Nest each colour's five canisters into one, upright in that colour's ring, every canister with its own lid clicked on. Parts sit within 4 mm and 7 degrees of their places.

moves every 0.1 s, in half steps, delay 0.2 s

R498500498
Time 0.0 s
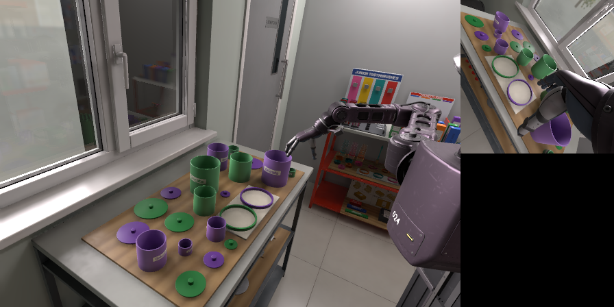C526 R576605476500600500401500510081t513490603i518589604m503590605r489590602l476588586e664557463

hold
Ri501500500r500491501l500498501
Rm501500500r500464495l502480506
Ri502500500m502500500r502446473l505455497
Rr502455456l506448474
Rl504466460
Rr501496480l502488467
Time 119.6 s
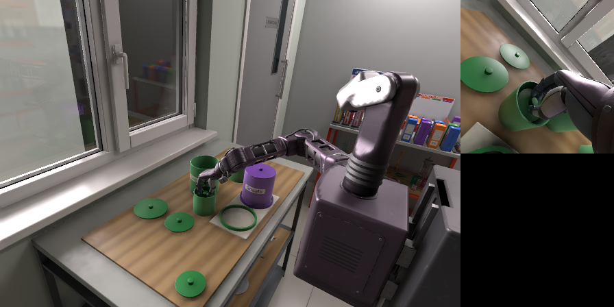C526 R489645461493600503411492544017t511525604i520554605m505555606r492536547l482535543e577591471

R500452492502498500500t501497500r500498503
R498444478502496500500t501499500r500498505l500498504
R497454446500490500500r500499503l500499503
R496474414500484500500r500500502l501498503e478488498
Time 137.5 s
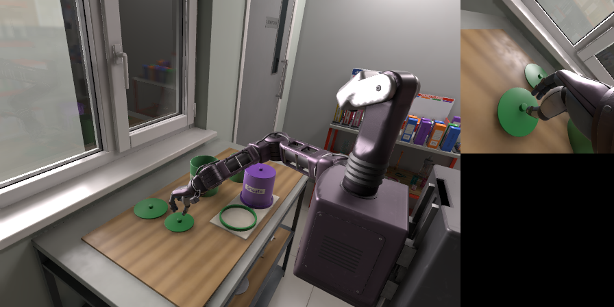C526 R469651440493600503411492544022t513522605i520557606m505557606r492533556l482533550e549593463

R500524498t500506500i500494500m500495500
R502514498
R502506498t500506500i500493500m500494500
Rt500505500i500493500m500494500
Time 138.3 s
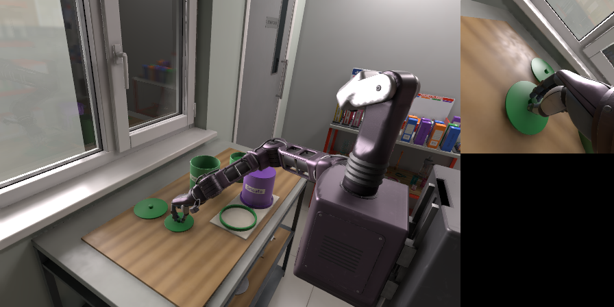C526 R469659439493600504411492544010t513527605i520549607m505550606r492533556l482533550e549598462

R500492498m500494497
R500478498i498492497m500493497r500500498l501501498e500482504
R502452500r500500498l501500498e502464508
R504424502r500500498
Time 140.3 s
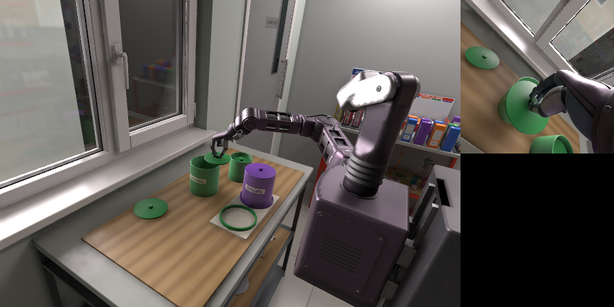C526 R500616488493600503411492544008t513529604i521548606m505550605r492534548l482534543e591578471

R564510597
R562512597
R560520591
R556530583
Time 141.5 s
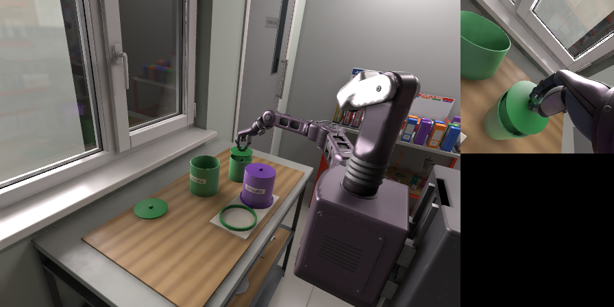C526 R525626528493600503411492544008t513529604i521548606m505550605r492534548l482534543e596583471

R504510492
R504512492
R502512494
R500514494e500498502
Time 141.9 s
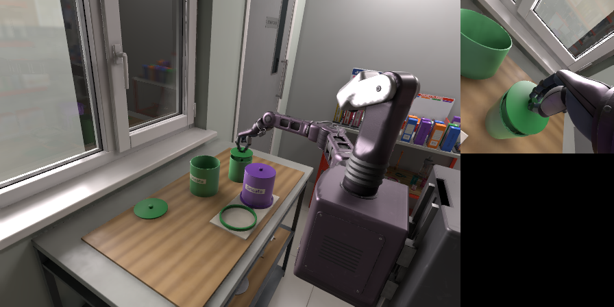C526 R525628527493600504411492544008t513529604i521548606m505550605r492534548l482534543e597584471

R500516496
R500514496
R500516496
R500522498
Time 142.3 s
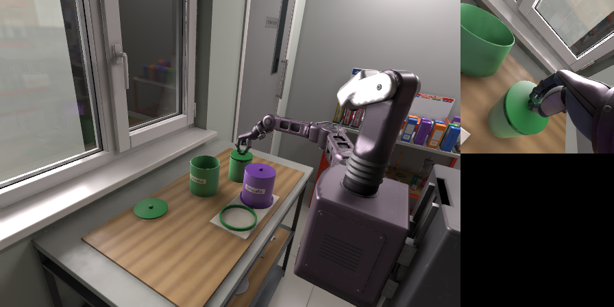C526 R525631527493600503411492544008t513529604i521548606m505550605r492534548l482534543e598584471

R500530500
R500538500
R498548502
R498548502
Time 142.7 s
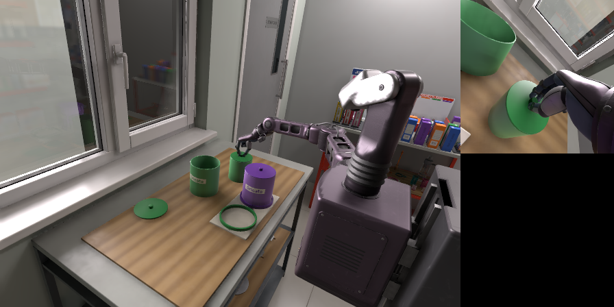C526 R526633527492600504411491544007t513530604i521549606m505551605r492534548l482534543e597585471

hold
hold
R496542504
R496534502
R496516502
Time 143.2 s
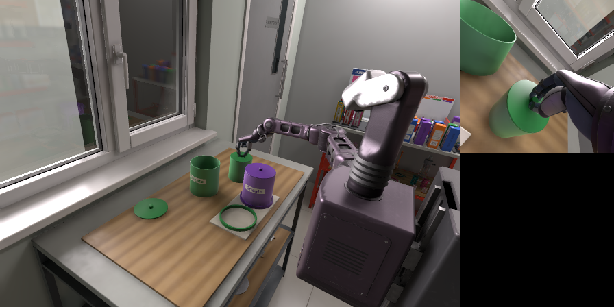C526 R526633527491600504411490544007t513531603i521550606m505552605r492534548l482534543e596585471

R496492502
R496460500
R494424496
R492392488t501514495i498493497r500501499l500501499
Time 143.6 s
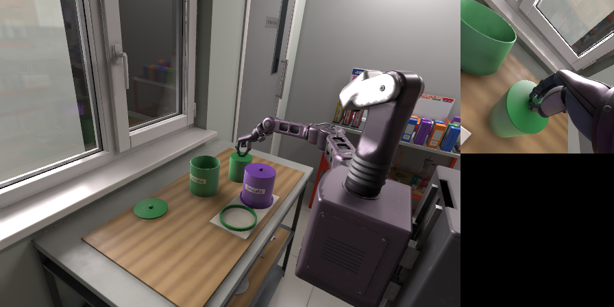C526 R525633527493600503410492544008t513529604i521549606m505550605r492534548l482534543e596585471

R486378482e490462500
R478382476e482460502
R467392473e476462500
R455406463e470466501
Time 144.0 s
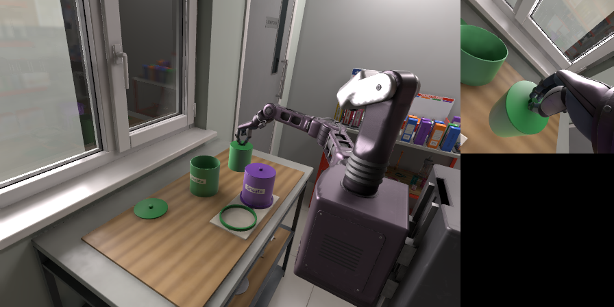C526 R524616526493600503411492544008t513529604i520549606m505550605r492535547l482535543e597580471

R441418453e462466501
R429436441e458470501
R421454436e456476499
R415474432e450480499
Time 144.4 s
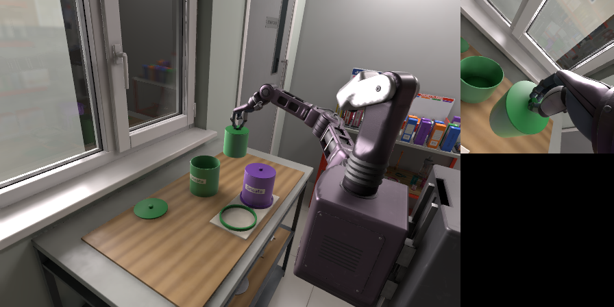C526 R515597520493600503411492544008t513529604i520549605m505550605r492535547l482535543e591573471

R413488432e448484497
R419502436e450490497
R431510443e458496497
R447514453e464500499
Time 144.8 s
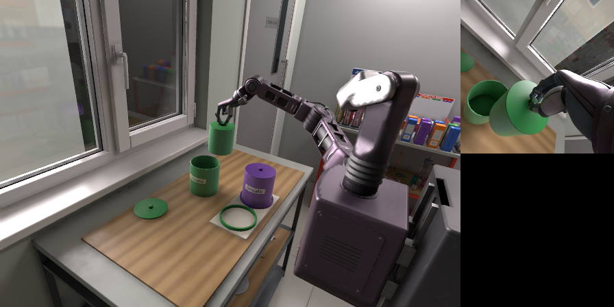C526 R499591507493600504411492544008t513529604i520549605m505550605r492535547l482535543e581568470

R461514465e474502499
R478512478e486502498
R490510488
R498504494t500514495i499494498m500494498r499501500
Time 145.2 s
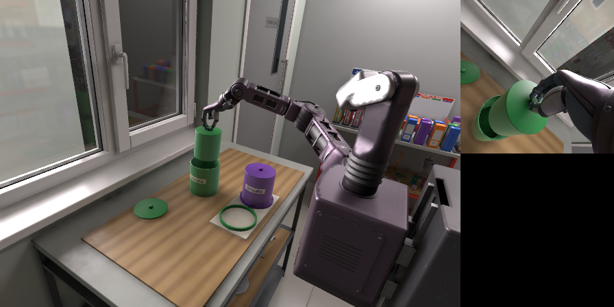C526 R487594498493600503411492544008t513529604i520549605m505550605r492535547l482535543e574568470

hold
hold
hold
hold
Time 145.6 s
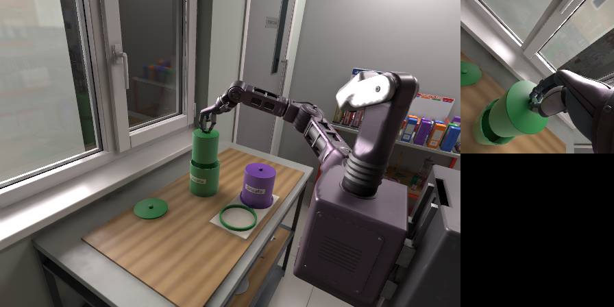C526 R485596497493600503411492544008t512530604i521549605m505551606r491536547l482535543e573568470

hold
hold
Rt502514495m499492496
hold
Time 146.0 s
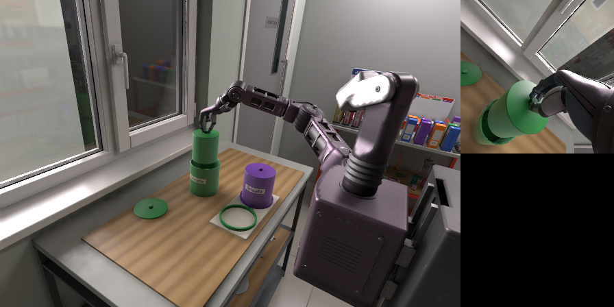C526 R485596497493600503411492544008t512530604i521549605m506551606r491536547l482535543e573568470

hold
hold
hold
hold
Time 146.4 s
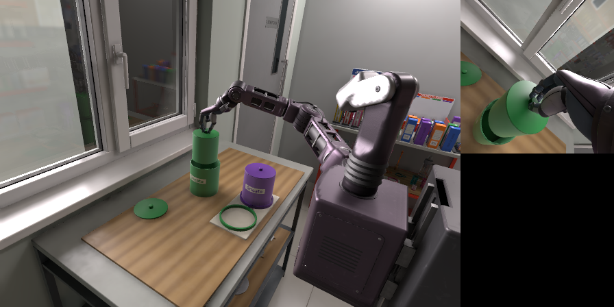C526 R485596497493600503411492544007t513530604i521549605m505551605r491536547l482535543e573568470

hold
hold
hold
hold
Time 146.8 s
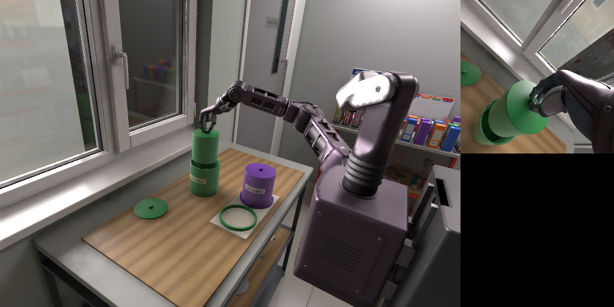C526 R485596497493600503411492544007t513530604i521549605m505551605r491536547l482535543e573568470

hold
hold
hold
hold
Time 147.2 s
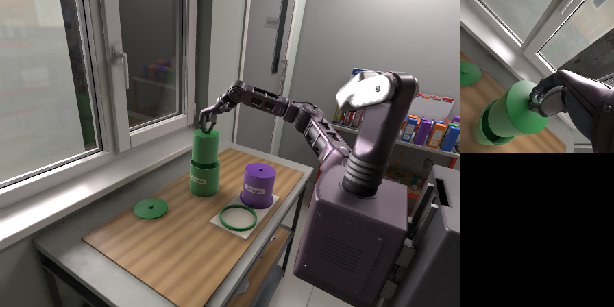C526 R485596497493600503411492544007t513530604i521549605m505551605r491536547l482535543e573568470

hold
hold
hold
hold
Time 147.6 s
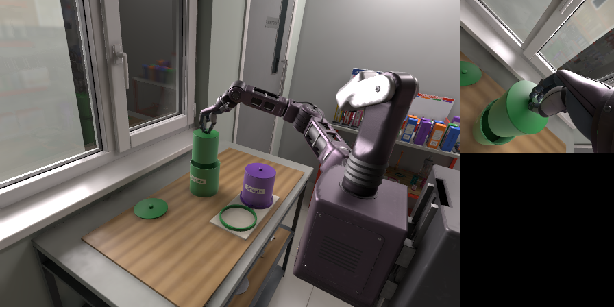C526 R485596497493600503411492544007t513530604i521549605m505551605r491536547l482535543e573568470

hold
hold
hold
hold
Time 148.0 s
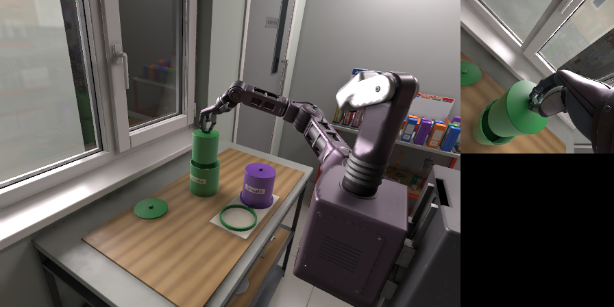C526 R485596497493600503411492544007t513530604i521549605m505551605r491536547l482535543e573568470

hold
hold
hold
hold
